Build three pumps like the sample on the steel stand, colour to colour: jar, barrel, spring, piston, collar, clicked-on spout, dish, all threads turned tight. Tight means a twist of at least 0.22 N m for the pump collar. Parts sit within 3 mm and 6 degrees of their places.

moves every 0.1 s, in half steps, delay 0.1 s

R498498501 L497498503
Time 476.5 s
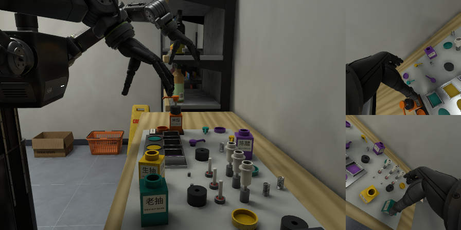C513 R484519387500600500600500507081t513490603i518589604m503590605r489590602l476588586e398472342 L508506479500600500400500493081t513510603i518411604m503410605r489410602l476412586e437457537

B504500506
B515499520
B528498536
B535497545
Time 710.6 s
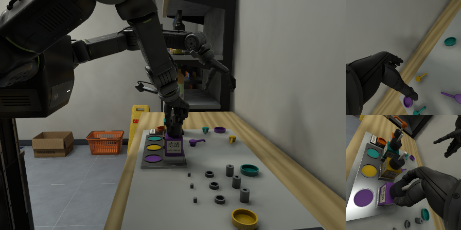C513 R499555438498600498561503579041t511513604i520566605m505567605r492534548l482534544e472469359 L543531483501600500404501529081t513510603i518411604m503410605r489410602l476412586e455481528

R505498497503648495500e534540559
R501500498501648496500e526502604
R498500499499648498500e510470641
R499500498498648499500e490450661
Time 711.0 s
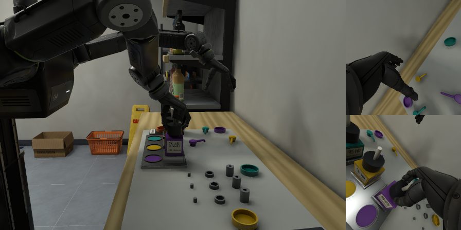C513 R500555438499600501600501506041t513512604i520566605m506566605r491535547l482535543e476472373 L543530483501600500404501529081t513510603i518411604m503410605r489410602l476412586e455481527

R497500497496648499500e475450665
R497500497497650497500m499494499r500501500e475476640
R497500497499642498500e477494618
R496500499498600499500
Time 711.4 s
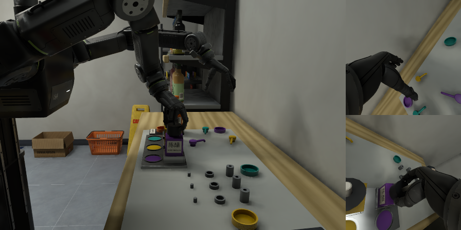C513 R500555438500600500569500427041t512512604i520565605m505566605r491536547l482535543e472466397 L543531484501600500404501529081t513510603i518411604m503410605r489410602l476412586e455481527

R497500497500552500500e491502543
hold
R497498497
hold
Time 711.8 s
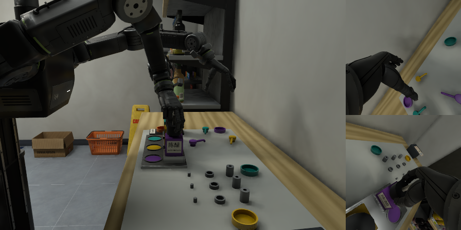C513 R500555438500600501541500409041t512512604i520565605m505566605r491536547l482535543e471466402 L543531483501600500404501529081t513510603i518411604m503410605r489410602l476412586e455481527

hold
Rt501508500i500497500m500497500
R497500497498502499500t500499500i500499500m500499500
Ri500501500m500501500
R497500497500496500500t500499500i500502500m500502500
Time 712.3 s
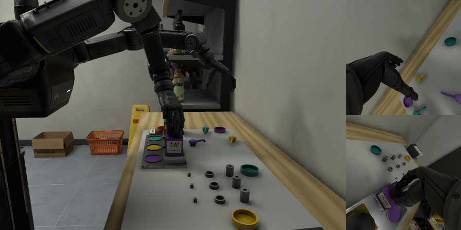C513 R500555438500600500541500409043t512510604i520566605m505566605r491536547l482535543e470466403 L543531483501600500404501529081t513510603i518411604m503410605r489410602l476412586e455481528

R499500498500472500500t500499500i500503500m500503500e508504477
R499498498500440500500t500498500i500503500m500503500e511500459
R501498496500404500500t500495500i500505500m500505500r500500501l500500502
R499498498500378500500t501496500r500498505l500499503
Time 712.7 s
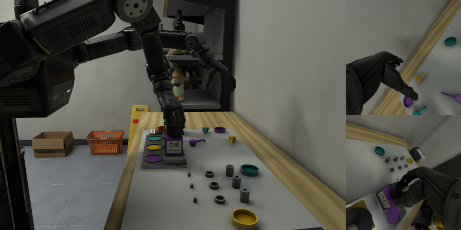C513 R500555438500600500559500419048t512508604i520569605m505569605r491536547l482535543e472465397 L543531483501600500404501529081t513510603i518411604m503410605r489410602l476412586e455481528

R496498499500362500500r500499504l500499505e512500392
R496498501500356500500t501500500e521530359
R498498499502354501500r500498503
R499500498502354501500t500501500r500498503e503546348
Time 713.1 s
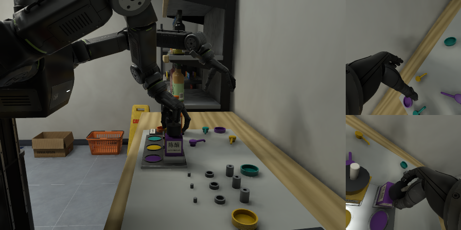C513 R500555438499600499599501488055t513505604i520572605m505573605r491535551l482534548e474467377 L543530483501600500404501529081t513510603i518411604m503410605r489410602l476412586e455481528

R497500497502354501500r500499503l500500501e495554356
R495500497502356501500e489552377
R497498497502376499500
R501498498504396499500r500501501l501500501
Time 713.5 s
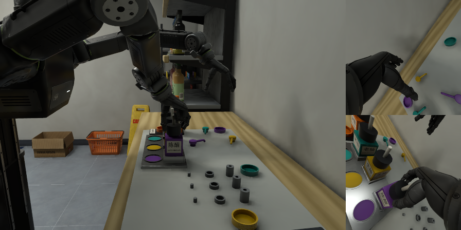C513 R499556438498600498580502559054t513506604i520572605m505573605r491533555l481534549e474473359 L543530483501600500404501529081t513510603i518411604m503410605r489410602l476412586e455481528

R501496502504414499500e496504484
R505496503504420499500
R501496502502414499500l500499501
R499498498502404499500
